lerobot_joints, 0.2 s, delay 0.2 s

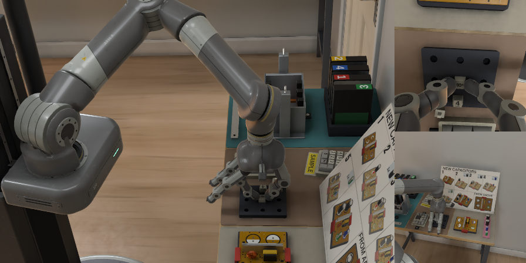R joints -72 68 -81 115 48 87 103, 530 127 36, 1 0 -100, -97 -22 -1, 10, tips 0 -18 176, 30 123 158, 0 16 178, -30 120 161. Torso joints 688. Camera 812 -1008 1180, -28 73 -63, 95 30 -7
{"j1.pos": -72.4, "j2.pos": 67.9, "j3.pos": -81.3, "j4.pos": 114.9, "j5.pos": 47.8, "j6.pos": 87.0, "j7.pos": 103.4, "grip.pos": 7, "thumb_x.pos": 0.0, "thumb_y.pos": -18.1, "thumb_z.pos": 175.7, "index_x.pos": 30.3, "index_y.pos": 122.7, "index_z.pos": 158.2, "middle_x.pos": 0.0, "middle_y.pos": 15.5, "middle_z.pos": 178.0, "ring_x.pos": -30.3, "ring_y.pos": 120.4, "ring_z.pos": 160.9, "t1.pos": 687.8}

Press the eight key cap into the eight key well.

{"j1.pos": -72.6, "j2.pos": 67.1, "j3.pos": -82.0, "j4.pos": 114.7, "j5.pos": 46.4, "j6.pos": 87.6, "j7.pos": 103.6, "grip.pos": 0, "thumb_x.pos": 0.0, "thumb_y.pos": -15.2, "thumb_z.pos": 174.9, "index_x.pos": 30.3, "index_y.pos": 118.3, "index_z.pos": 162.1, "middle_x.pos": 0.0, "middle_y.pos": 12.0, "middle_z.pos": 176.3, "ring_x.pos": -30.3, "ring_y.pos": 119.1, "ring_z.pos": 161.6, "t1.pos": 687.8}
